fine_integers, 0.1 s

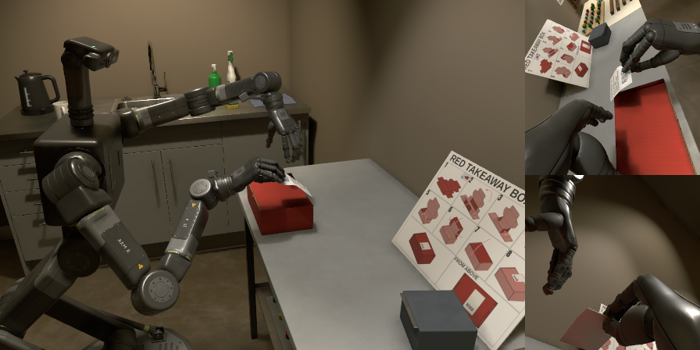R 563 -95 1037, 94 6 -34, 34 -8 94, 0, tips 15 40 124, 21 51 126, 4 53 125, -13 48 121, -28 49 109. L 588 60 1050, -7 12 -99, -46 88 14, 96, tips 15 12 123, 20 -102 125, 4 -106 125, -13 -106 121, -28 -104 102. Base. Camera 382 -1201 1530, 11 91 -40, 99 -13 -3
56273,-9525,103743,15119,14537,11202,0,1454,3965,12437,2112,5065,12575,406,5251,12500,-1274,4785,12128,-2768,4871,10918,58803,6021,104955,7447,-30047,-2083,9600,1482,1243,12292,2049,-10193,12536,382,-10574,12501,-1287,-10644,12149,-2826,-10438,10223,0,0,0

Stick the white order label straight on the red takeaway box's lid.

55069,-4877,103333,15043,14723,11472,0,1471,4427,12309,2073,4711,12473,421,5042,12396,-1251,4817,12054,-2774,4865,10918,58797,6020,104950,7446,-30038,-2096,9600,1474,1250,12325,2064,-10654,12335,423,-10558,12503,-1281,-10644,12151,-2857,-10480,10223,3,5,1
